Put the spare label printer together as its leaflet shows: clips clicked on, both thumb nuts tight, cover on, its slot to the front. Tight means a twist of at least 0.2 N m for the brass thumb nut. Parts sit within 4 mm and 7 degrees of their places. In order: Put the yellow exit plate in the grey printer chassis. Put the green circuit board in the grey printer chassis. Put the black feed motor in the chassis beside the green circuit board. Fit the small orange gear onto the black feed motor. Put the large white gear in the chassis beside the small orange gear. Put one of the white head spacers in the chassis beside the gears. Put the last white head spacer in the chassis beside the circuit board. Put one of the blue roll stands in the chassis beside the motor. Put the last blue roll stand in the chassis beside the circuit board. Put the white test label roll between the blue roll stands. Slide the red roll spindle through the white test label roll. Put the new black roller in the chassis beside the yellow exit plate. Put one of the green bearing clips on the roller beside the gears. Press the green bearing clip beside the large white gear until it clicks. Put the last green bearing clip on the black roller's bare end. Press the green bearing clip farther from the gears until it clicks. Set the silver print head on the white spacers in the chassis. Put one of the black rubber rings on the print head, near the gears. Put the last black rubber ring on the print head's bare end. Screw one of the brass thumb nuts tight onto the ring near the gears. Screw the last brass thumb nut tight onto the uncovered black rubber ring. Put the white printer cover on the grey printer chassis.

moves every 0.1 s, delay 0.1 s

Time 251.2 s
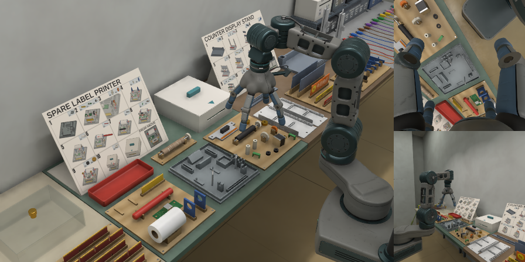C534 R546713591500600500451500413161t500407658i593500658m500593658r407500658e609657578

hold
R500497500e500498500
R500491500e500491500
R500483500e500483499
R500476500e501478496
R500471500e504476493
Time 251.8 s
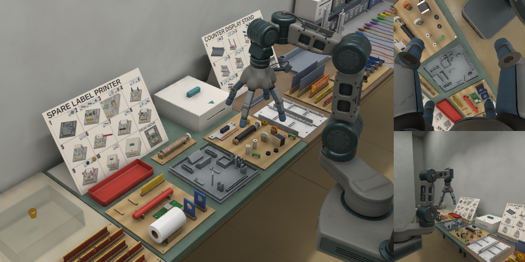C534 R546708591500600500451500413161t500407658i593500658m500593658r407500658e609653578

R500472500e503477495
R500473500e502477498
R500475500e500477500
R500479500e496478505
R500486500e494483509
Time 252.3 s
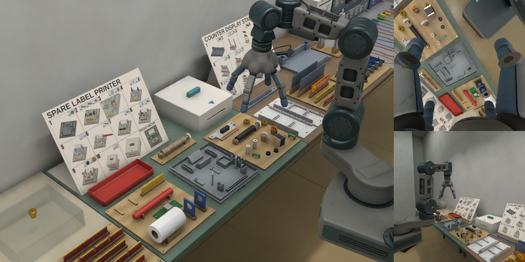C534 R546695591500600501451501413161t500407658i593500658m500593658r407500658e610640576

hold
hold
hold
hold
hold
B503500497
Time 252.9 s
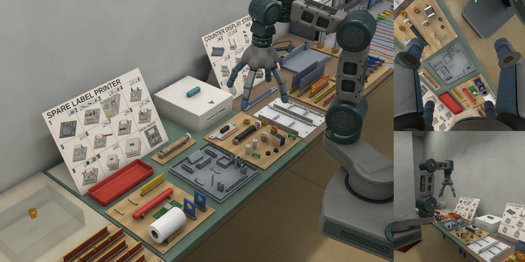C534 R546692591500600500451500413161t500407658i593500658m500593658r407500658e609636578

B514500489
B530499477
B543499465
B550498460
R501501501 B551498459
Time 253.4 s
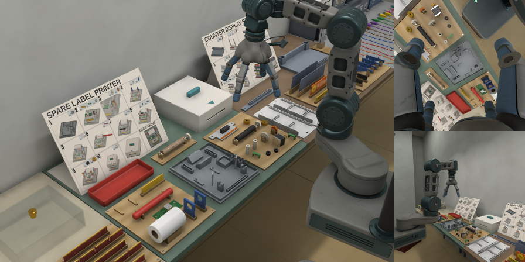C534 R540692603500600500446500416161t500407658i593500658m500593658r407500658e602636586

B547498464
B536499473
B520500486
R501498497
hold
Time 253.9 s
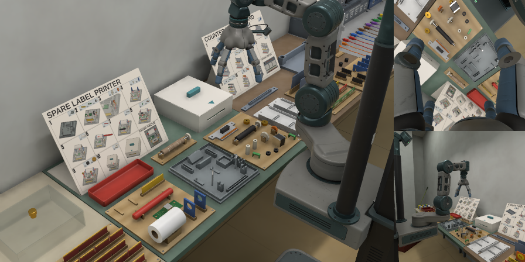C534 R531693627500600499436500423161t500407658i593500658m500593658r407500658e591636602

R500499499
hold
hold
hold
Ri502500499r498500499
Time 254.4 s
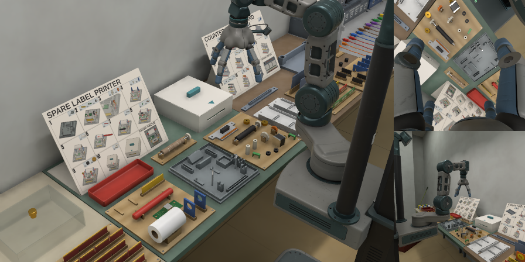C534 R531692626500600500436500423161t500407658i593500658m500593658r407500658e591636602

Ri510500495r490500495
Ri519500490r481500490
Ri520500488r480500488
Ri519500487r481500487
Ri515500489r485500489
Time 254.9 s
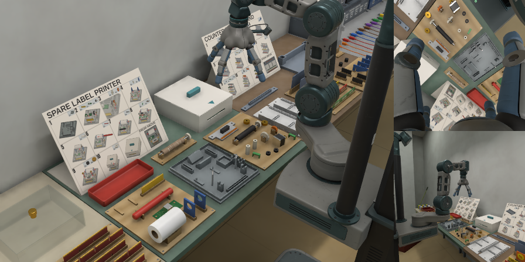C534 R531692626500600500436500423161t500407658i609500649m500593658r391500649e591636602

Ri508500493r492500493
Ri504500496r496500496
Rr498500498
R498500498t500512500m500488500
R494499495500502500500e496499489
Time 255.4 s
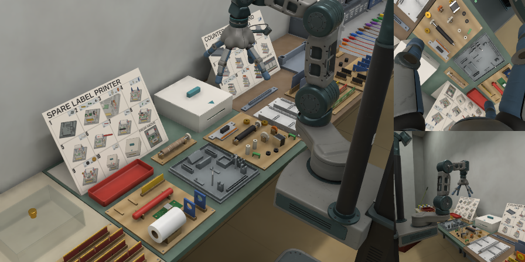C534 R531692626500600500436500423161t500407658i623500638m500593658r377500638e591636602

R490498492t500511499i501500500m500489499e499499484
R488498489501503500500t500510499m500490499e507499488
R480497480501507500500t500512500m500489500e502500493
R467497468500512500500t500512500m500488500e487500493
R455497458500517500500t500513500m500488500
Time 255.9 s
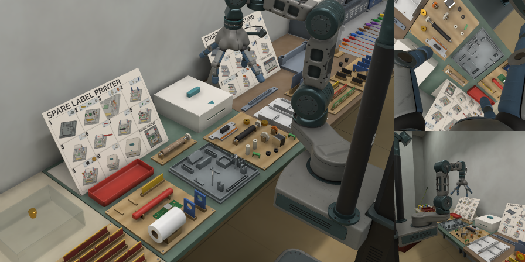C534 R525692621500600500431500427130t500427657i624500638m500575657r376500638e591636597

R453497456500520500500t500512500m500488500
R453498458500522501500t500512500m500488500
R453501458500524501500t500512500m500488500
R453506457500525501500t500512500m500488500
R455512458501526501500t500512500m500488500
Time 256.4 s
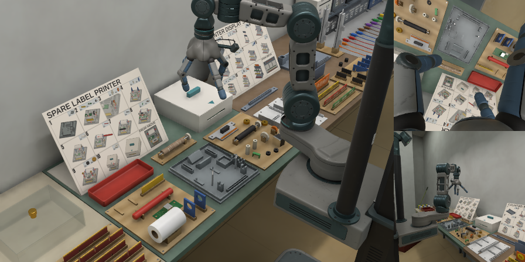C534 R501692599501600500409500458092t500446657i624500638m500557658r376500638e572636592

R458522462500527501500t500512500m500488500e462505483
R461532465500527500500t500512500m500488500
R468541470499527501500t500512500m500487500
R473549475500526501500t500512500m500487500
R479555481500525501500t500512500m500487500
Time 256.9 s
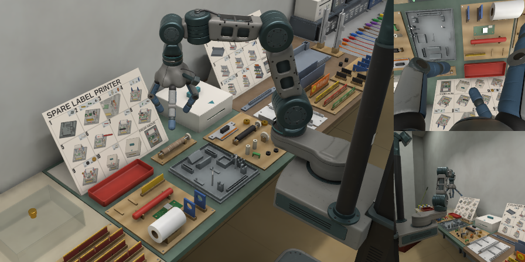C534 R480705579501600500400501506054t500466658i624500638m500539658r376500638e551639582

R483559485499525501500t500512500m500487500
R488561489499524502500t500505500m500487500
R492561492500522502500t500504500m500494500
R495561495500519501500m500498499
R497560497499516501500t500507497i498500501m500492496r502500502
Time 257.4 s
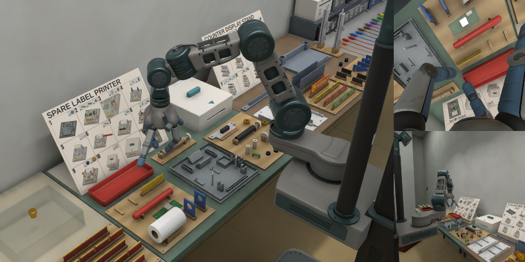C534 R471736571501600501413500550022t500480658i624500638m500521658r376500638e538645577

R499549500499512501500t500501500i499500500m500498500r500500501
R501534501500507501500i500500499
R501518501500503501500i501500499
Ri500500501
hold
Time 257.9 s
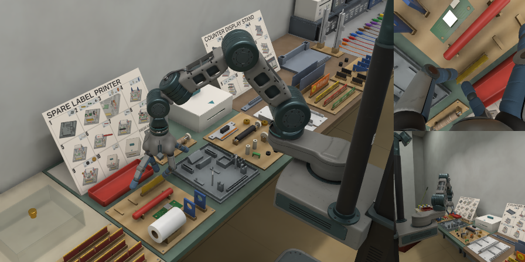C534 R470758570500600500424500565018t500482658i623500638m500519657r376500638e528651576

Ri501500500
R500500500
R497501500
R492501501
R486506501500501500500
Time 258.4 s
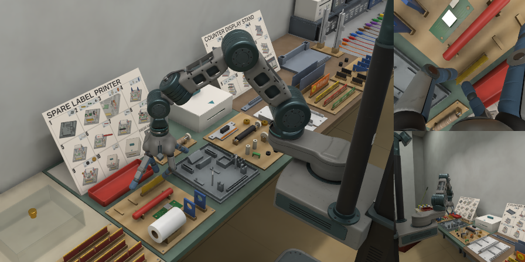C534 R470758570500600500424500565018t500482658i624500638m500519658r376500638e528651576

R481512500
R485519500
R493523500
R499519500
R500512500
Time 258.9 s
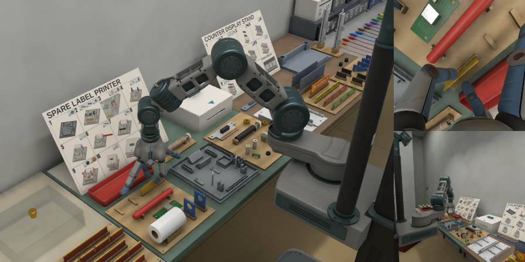C534 R463766571501600500425500566018t500482658i624500638m500519658r376500638e521658575

R500505500
hold
hold
Rt500505500m500495500
hold
Rt500506500m500494500
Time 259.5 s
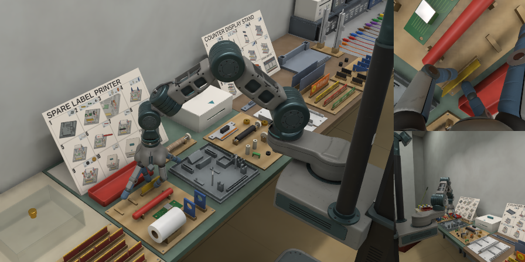C534 R463769571500600500425500566016t500483658i624500638m500518658r376500638e519659575

Rt500506500m500494500
Rt500506500m500494500
Rt500506500m500494500
R500499500t500502499m500497498
R500497500t500507495i498500502m500488492r502500502
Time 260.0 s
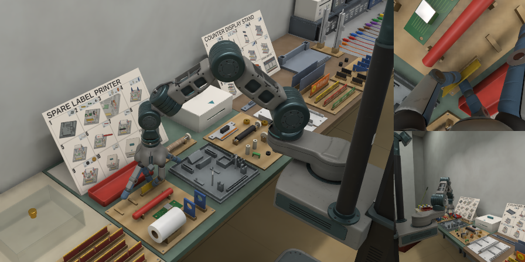C534 R463769571500600500425500566000t500492658i624500638m500511659r376500638e519659575

R501492500t500512491i494500505m500480486r505500505
R501484500t500514490i493500506m500478485r507500506
R506474501t500514492i493500506m500479487r507500506
R517462502i493500505r507500505
R531457502i493500505r507500505
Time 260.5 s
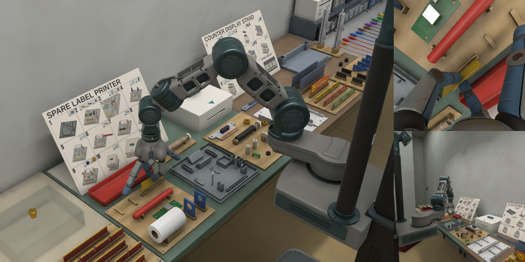C534 R465760571500600500425500566000t500493657i617500644m500509657r383500645e526652576

R545464503500501500500i493500505r507500505
R555476504t500513492i493500505r507500505
R560486505i493500505r507500505
R562492505500501499500r504500502e553483514
R563497504i499500501r500500499e553487515
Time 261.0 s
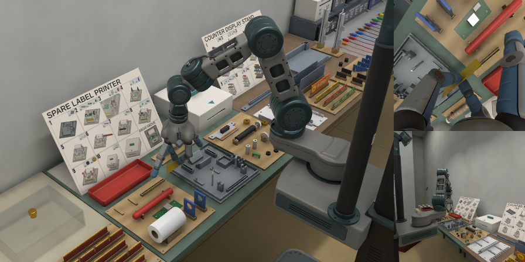C534 R487746572498600500425499567000t500493657i607500651m500509657r393500651e548640579

R564501505500501499500i503500498r497500498e552490514
R563506504i504500497r499500499e549493516
R560512504501501499500r504500502e542497520
R555520504r503500502e529499519
R547528503r504500502e514501514
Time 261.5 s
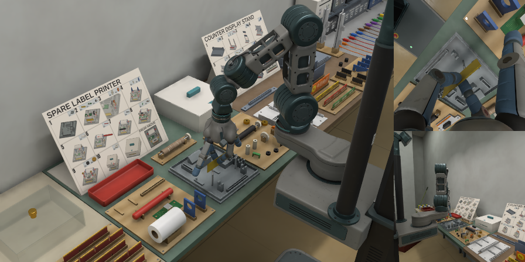C534 R520748575498600501427497568000t500493657i609500651m500509657r394500652e574636588

R532535502e495505504
R518536501499500500500
R507525500m500479486r503500501
R502512500
R500503500500500500500r504500502
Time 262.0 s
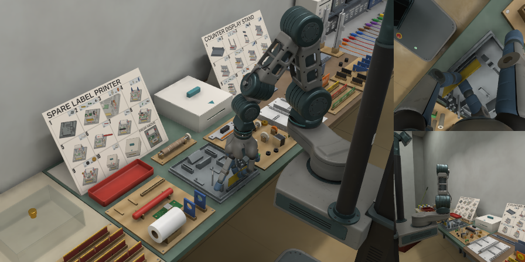C534 R535764576498600502427498568000t500493657i609500650m500509657r399500654e572638589

hold
hold
R500500500
hold
hold
R499501501e502502502
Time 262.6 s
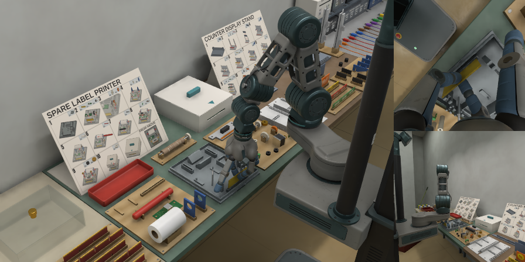C534 R535765576498600502427498568000t500493657i609500650m500509657r402500656e571638589

R499502501e501503501
R500504500e499503500
R500505499
R500505500
R500504500
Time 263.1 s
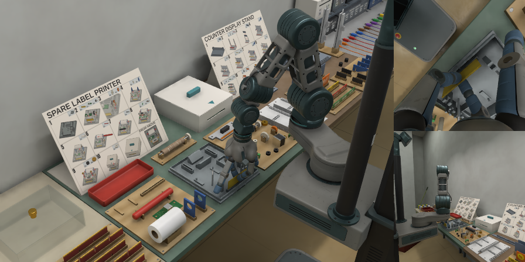C534 R535767576498600502427498568000t500493657i609500650m500509657r402500656e571640589

R500505500
R500505500e501505499
R500504500e505505501
R501502500
hold
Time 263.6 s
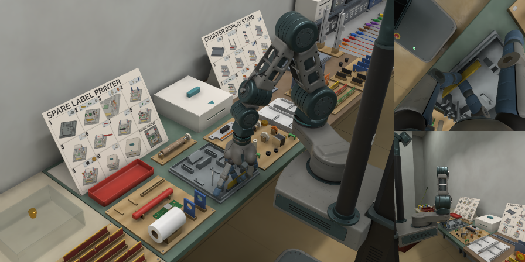C534 R534769576498600502427497568000t500493657i609500650m500509657r402500656e570642588

hold
R500500500
hold
hold
hold
hold
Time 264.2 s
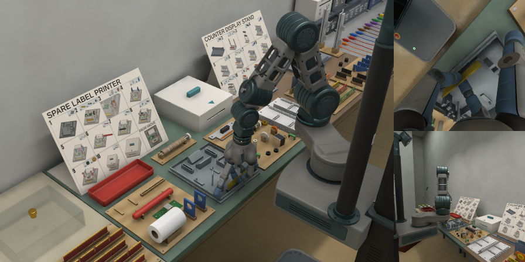C534 R534769576498600502427498568000t500493657i609500650m500509657r402500656e570642588

hold
Rt500507496m500489494
Rt500501500m500501500
Rt500498500m500502500
Rt500496500m500504500
Rt500488500i504500497m500510500r492500496
Rt500484500i507500495m500514500r485500491
Rt500489500i510500492m500510500r485500491
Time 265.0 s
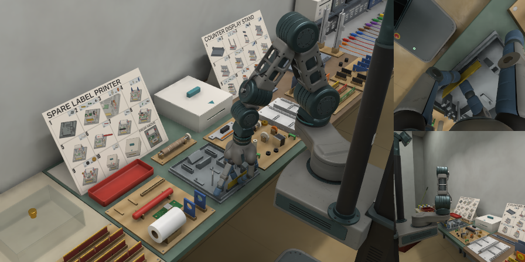C534 R534769576498600502427498568009t500487657i610500650m500514657r401500655e570642588

Ri509500492r486500490
Ri506500495m500501500r487500490
Ri505500495r490500492
R500495500
R500485500500499500500r497500497
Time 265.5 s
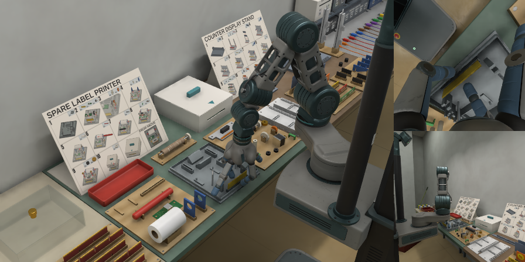C534 R534769576498600502427498568029t500476657i621500641m500524657r379500641e570642588

R491473496500491500500i502500499e519495507
R476465488500479499500
R461469480500468499500
R450482474500460499500
R447493472501456499500
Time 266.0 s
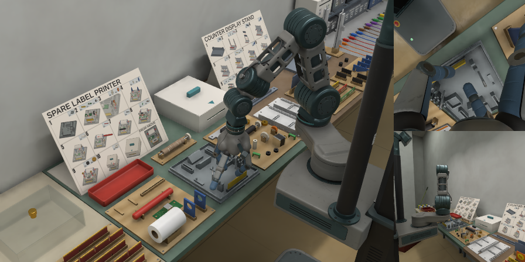C534 R526756571498600501411498546029t500476657i624500638m500524657r376500638e574640590

R448498472501455499500
R448500472500455500500
R448500472499454500500
R447503472500456500500
R446508471500460501500
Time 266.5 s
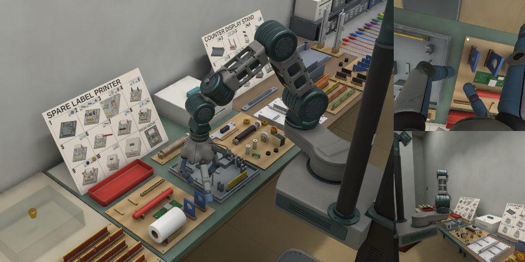C534 R498754556500600500406500466029t500476657i624500638m500524657r376500638e552646580

R456514476500468501500
R473518486500479501500
R488515494500490501500
R496508499
R500502500
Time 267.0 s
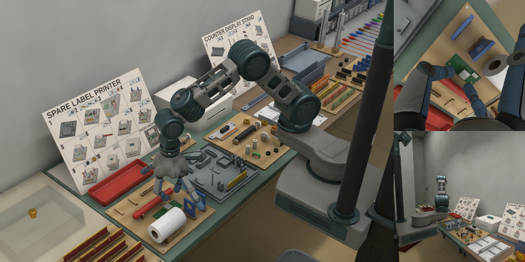C534 R479760547501600500434501425029t500476657i624500638m500524657r376500638e534656571

R501500501500500501500
hold
hold
R498503496t500497500m500503500
R495508492
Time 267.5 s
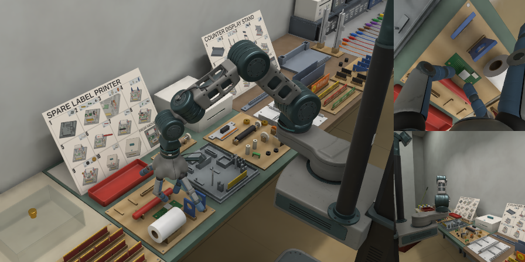C534 R479761547500600500435500424029t500476657i624500638m500524657r376500638e535656571

R494519492
R495526494500501500500
R498522497
R500513499
hold
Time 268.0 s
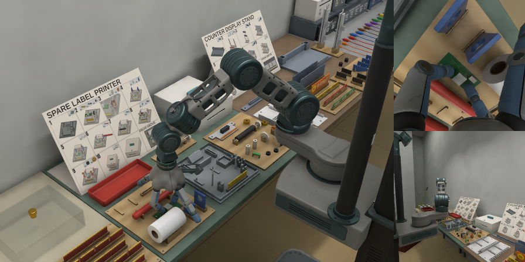C534 R477770543500600500434500425035t500473657i624500638m500527657r376500638e529661567

R500501501
R500500500
hold
Rt500505500m500495500
Rt500511500m500489500
Rt500511500m500489500
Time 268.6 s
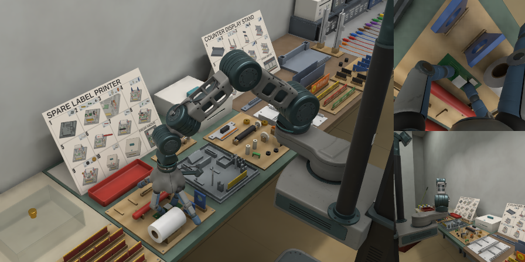C534 R477772543500600500434500425030t500476657i624500638m500525657r376500638e529662567

Rt500501499m500496498r500500501
Rt500505497i497500502m500490495r502500502
Rt500511494i494500505m500481490r506500505
Rt500514493i493500506m500480489r507500506
R500497500i493500505r507500505
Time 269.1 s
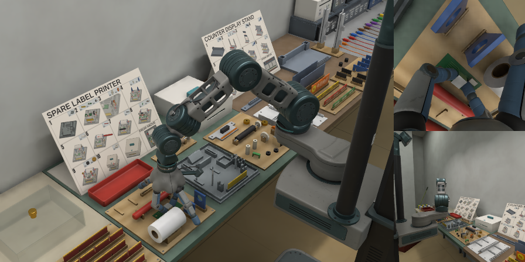C534 R477772543500600500434500425017t500482656i619500642m500517656r381500642e529662567

R500491501i493500505r507500505
R502476502i493500505m500480489r507500505
R504461506i493500505r507500505
R511450515i493500505r507500505
R520449526500501500500i493500504r507500504
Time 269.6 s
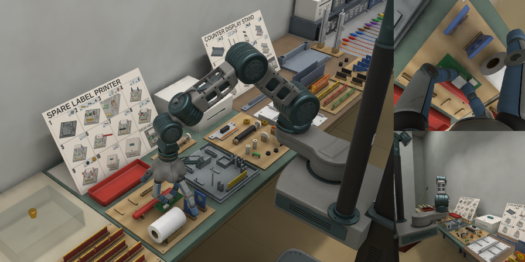C534 R478760545499600500434500425016t500482656i609500649m500517656r390500649e533657569

R529459539i493500504r507500504
R536474548500501499500i493500504r508500504
R540489553i493500503r507500504
R541501553500501499500
R539515551
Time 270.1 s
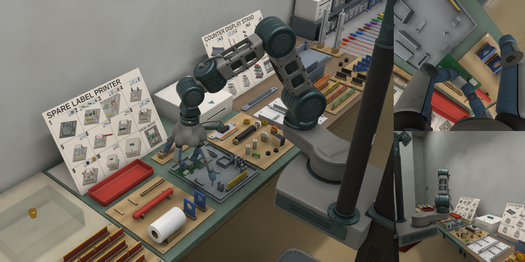C534 R495745568499600500433499426016t500482656i599500655m500517656r401500655e554644584

R535527547e520501521
R524537533e503508513
R515541519500501499500e490511506
R506530507
R502515502
